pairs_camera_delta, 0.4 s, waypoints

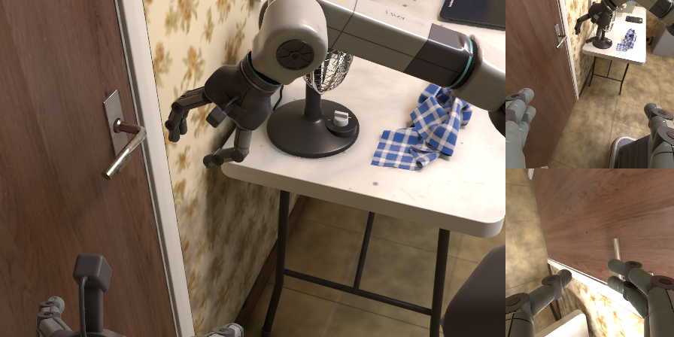R -81 -35 1003, -56 54 63, -73 -68 -8, 42, tips 0 -30 146, 12 29 146, -12 29 147. L -93 131 574, 9 -6 99, 99 6 -9, 126, tips 0 75 145, 12 -74 147, -12 -74 147. Camera 1722, -4 -76 -65

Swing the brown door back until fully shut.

done
